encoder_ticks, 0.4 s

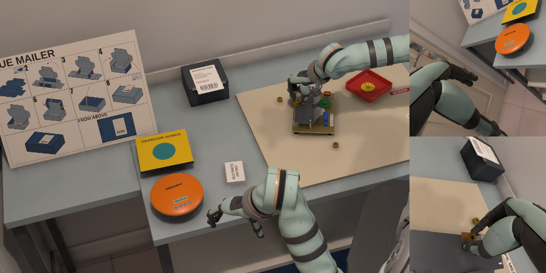R joints 4 66 -19 107 50 -67 73, 425 -440 68, 0 0 -100, 94 -34 0, 5, tips 13 27 105, 13 52 105, 5 37 53. L joints 18 -6 -19 131 43 -146 73, 392 103 193, 0 0 -100, -100 0 0, 81, tips 13 10 103, 18 -89 104, 3 -89 105. Torso joints 330. Base. Camera 83 775 1222, 33 -62 -71, -92 -40 -8
2093,2801,1837,3264,2620,1289,2881,5,13,27,105,13,52,105,5,37,53,2258,1984,1831,3538,2534,388,2882,81,13,10,103,18,-89,104,3,-89,105,330,0,0,2048

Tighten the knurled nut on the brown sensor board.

2162,2938,1702,3138,3088,1626,2037,10,13,24,105,13,55,105,5,38,53,2258,1985,1832,3538,2535,388,2881,81,13,10,103,18,-89,104,3,-89,105,330,0,0,2048
